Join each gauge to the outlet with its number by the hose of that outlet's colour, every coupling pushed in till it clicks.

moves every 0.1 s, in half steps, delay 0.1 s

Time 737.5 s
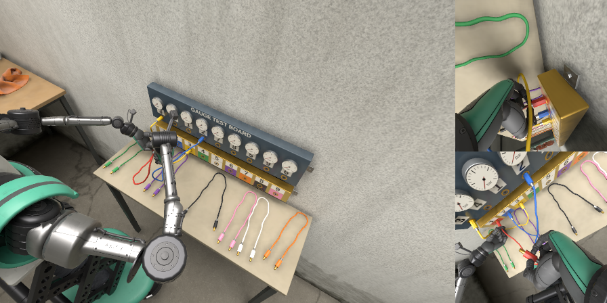C551 R444673391428554543562578508003t519535606i518560607m506545562r490543556l478542550e476640285 L437718437599502486502400500006t517467606i518438607m506456571r490459561l478461556e313671413

R533496537485558487500e506502552 Lt501512501i499493501m500500502r500500502l500500504
R535504539485556489500t502513493i503487492 L498498496t501507500i500499500m500501503r500500502
R534524541487546493500t502515492i503485491 L485498487502502500500r500500502
R530542544490536495500t502518490i502483488 L470496476t500501500r500500502
R523552538494524497500t503517491i501483489 L455492462502506502500t499499499i500503499r500501502
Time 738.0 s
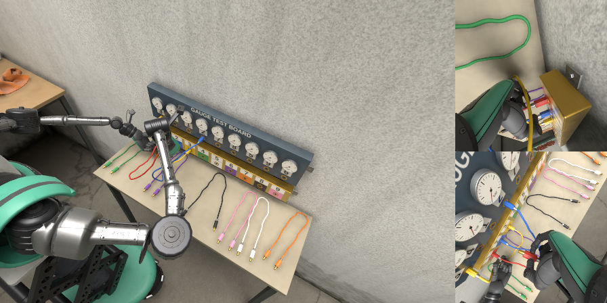C551 R454679403457565562563571469002t518536605i520560607m506545562r490543556l478542550e477643298 L433717433599503485503400499020t518479607i517431608m506457574r490459565l478461560e309670413

R519550531496514498500 L446486452504510504500t500487496i502512494m500500498r500500499l501500498
R514542521t504519489i503481487 L437474441509516507500t501477492i504520489m500500497r500500497
R509532515500504500500t504521487i505480486 L434458433513522511500t502476491i504519490m500500497l501500497e431460510
R503518508500502500500t503518490i504483489 L443438437519528512500t499507503i497488506m500500502r500500502l500500501e445448515
Rt502513494i503486492m500500499r500501498l500501499 L457424443523534514500t499513506i497485508m500500502r500500502
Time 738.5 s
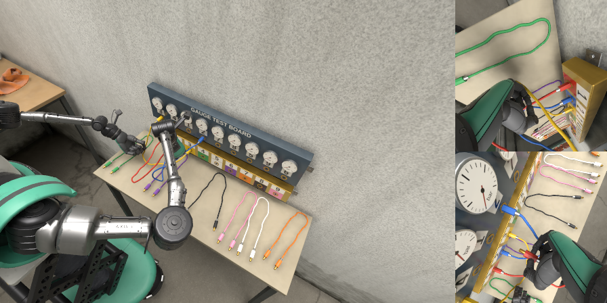C551 R457687407460566563561571465002t519536605i518560607m506545562r490543556l478542550e476646303 L417708418594514469510401486001t518465603i519441605m506457573r490460564l479461558e293663416

Rt502509497i502490495r500501499 L474414452527540516500t499513505i497486506m500500502r500500502
R502500498t500510495 L487408459529542516500m500500501r500500501
Rt500511495l500499501 L493408464529540514500
L495412466529536510500
L496420470527534506500
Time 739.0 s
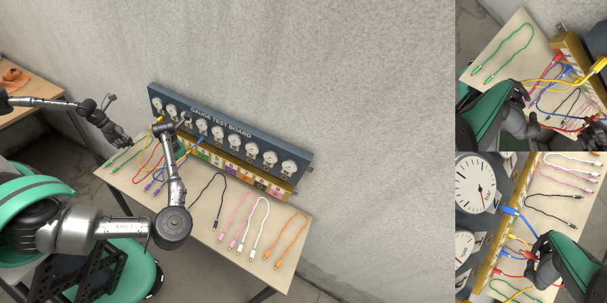C551 R457687407460566563561571465002t517535605i518560607m506545561r490544555l478542550e476646303 L412689408579533448512409461015t517474606i517432608m506457574r490460566l479461559e292651420

L496430474524530504500e515460515
L496440478520524504500
L497452482516520503500
L499464486514516501500
L499474490512514499500
